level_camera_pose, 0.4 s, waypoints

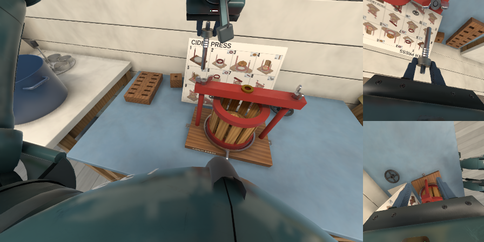R 447 183 234, -1 100 0, -42 0 -91, 64. L 72 126 427, 5 72 69, -100 0 8, 33. Base. Head 14 51. Camera 1219, 0 77 63, 100 0 0
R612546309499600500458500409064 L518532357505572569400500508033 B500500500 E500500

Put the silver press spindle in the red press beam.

L550531331500572569400500500000
